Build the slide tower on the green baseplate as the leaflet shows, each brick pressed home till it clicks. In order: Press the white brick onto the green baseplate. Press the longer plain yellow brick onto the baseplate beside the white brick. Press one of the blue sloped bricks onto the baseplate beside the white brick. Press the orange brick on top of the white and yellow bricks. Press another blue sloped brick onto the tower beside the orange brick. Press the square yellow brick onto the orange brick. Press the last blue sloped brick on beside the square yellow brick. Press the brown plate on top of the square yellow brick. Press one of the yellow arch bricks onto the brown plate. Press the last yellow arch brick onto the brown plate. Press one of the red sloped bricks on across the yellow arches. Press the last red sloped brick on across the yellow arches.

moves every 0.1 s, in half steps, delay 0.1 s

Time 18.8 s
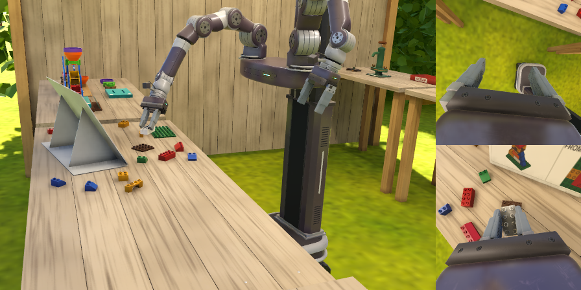C517 R433620683478571434405500531030e479525749 L577581619462592494461490591094e593474665

B488436516
B488440515
B489444514
B490449512
B491455511
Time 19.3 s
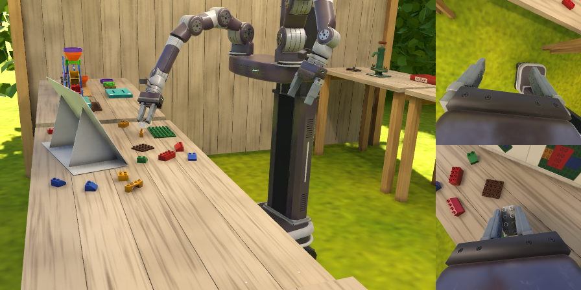C517 R427620707482571432403500526030e469525776 L574581652462592491455490589094e587474698

B492461509
B493467508
B495474506
B496481505
B498489503
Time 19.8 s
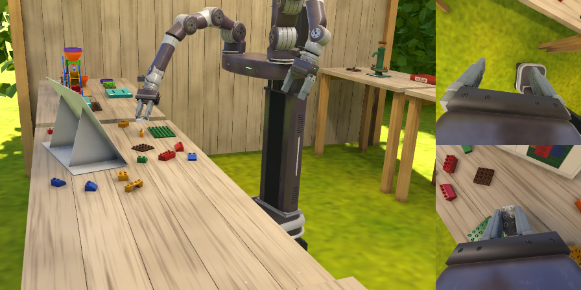C517 R422620722484571432403500523030e463525791 L571581671462592490453490588094e583474718

hold
L504500499
hold
hold
hold
